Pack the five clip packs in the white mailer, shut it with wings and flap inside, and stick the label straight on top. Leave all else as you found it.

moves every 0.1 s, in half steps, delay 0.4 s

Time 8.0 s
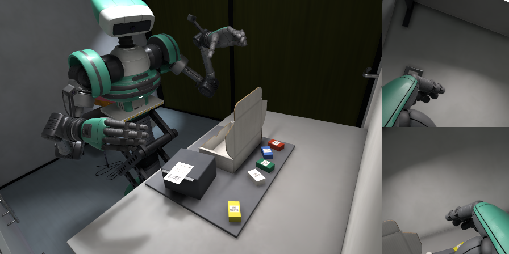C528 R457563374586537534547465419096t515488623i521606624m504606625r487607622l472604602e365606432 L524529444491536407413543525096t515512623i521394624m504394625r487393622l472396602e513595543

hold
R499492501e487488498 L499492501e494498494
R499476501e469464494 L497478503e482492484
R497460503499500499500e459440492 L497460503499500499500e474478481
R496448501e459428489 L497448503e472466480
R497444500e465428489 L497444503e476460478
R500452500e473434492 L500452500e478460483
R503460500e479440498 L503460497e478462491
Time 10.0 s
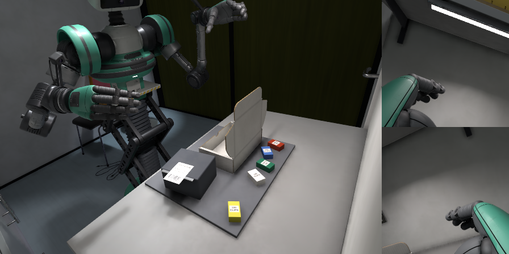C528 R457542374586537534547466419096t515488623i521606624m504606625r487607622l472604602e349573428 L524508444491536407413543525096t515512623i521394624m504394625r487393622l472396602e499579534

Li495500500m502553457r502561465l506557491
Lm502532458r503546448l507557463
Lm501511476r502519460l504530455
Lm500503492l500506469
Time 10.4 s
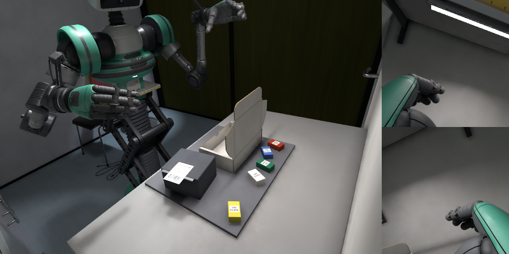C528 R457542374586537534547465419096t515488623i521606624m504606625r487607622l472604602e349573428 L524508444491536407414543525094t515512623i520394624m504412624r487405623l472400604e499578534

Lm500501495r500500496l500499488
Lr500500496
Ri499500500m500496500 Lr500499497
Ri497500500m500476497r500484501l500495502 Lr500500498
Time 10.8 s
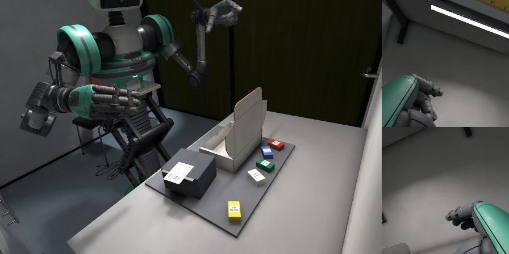C528 R457542374586537534547465419096t515488623i521606624m504606625r487607622l472604602e349573428 L524508444491536407413543525071t515512623i515396624m506456579r490460571l478462567e499578534

Ri496500500m501450480r500456492l502471507 Lr500500499
Ri496500500m502447456r502439465l506443491
Ri497500500m502468458r503455448l507443463
Rm501489476l504470455
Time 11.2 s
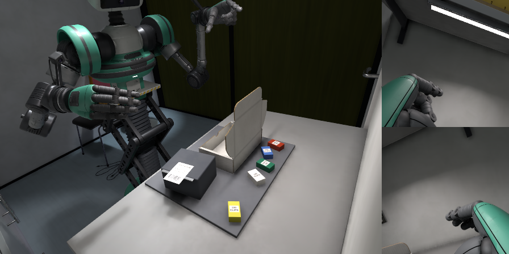C528 R457542374586537534547465419096t515488623i520606624m504603625r487606622l472604602e349573428 L524508444491536407413543525071t515512623i515396624m506457575r490460567l479461560e499578534

Rl500494469
Rm500499495l500500491
Rt500501501i500498501r500501496l501501496 Lt500498501i500502501
Rt500507501i500493501 L500506506503500500500t500493501i500507501
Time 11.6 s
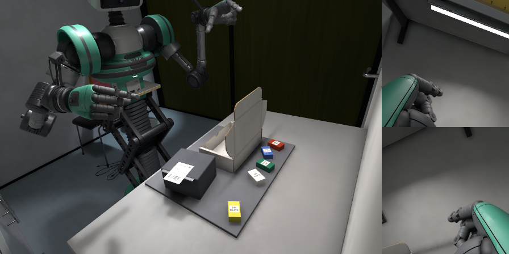C528 R457542374586537534547465419072t515488623i516605624m506545581r490540578l479539580e349573428 L524508444491536407414543525071t515512623i515396624m506457575r490460566l479462560e500578534

Rt500512501i500488501 L503518514506502500500t500488501i500512501
Rt500514501i500487500 L506536527511506500500t500487501i500512500
Ri500489500 L510552537518508499500i500511500
Ri500488500 L515568547524510499500i500511500
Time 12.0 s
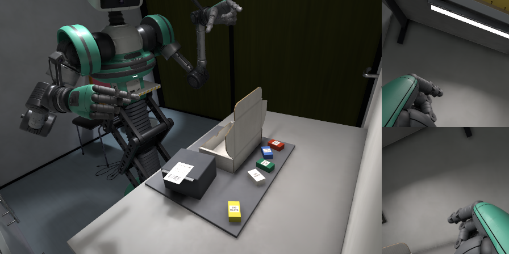C528 R457542374586537534547465419070t515488623i515603625m506543575r490540568l479539561e349573428 L524508444491536407414543525069t515511623i515398625m506457575r490460566l479462560e500578534

Rt500503498i500495500 L517580556528510501500t500496498i500504500
Rt500509500i500496500 L517586558530512499500t500491500i500504500
Rt500503500i500496500r500500499 L516588560530512499500t500494500i499500500
Rt501514500i501484498m500500498r500500498l500500498 L513588560530512499500t500494500i500510499m500500499r500500499l500499499
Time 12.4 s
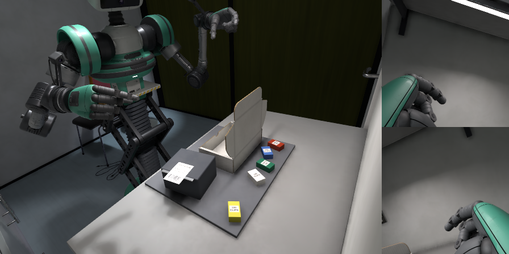C528 R457542374586537534547465419046t515504625i515586626m506543575r490540567l479539560e349573428 L526518451488545412415541533046t515497625i515414626m506457575r490460566l479462560e500580542

Rt500502500i500499500m500500499r500500499l500499500 L510586562530512499500t500501500i500501500
Rt499503500m500500501 L507586562530512499500t499497500i501500500
Rt499499500m500500501r500500501l500500501 L504586562528512501500t500497500i500497500
L502578557527512502500
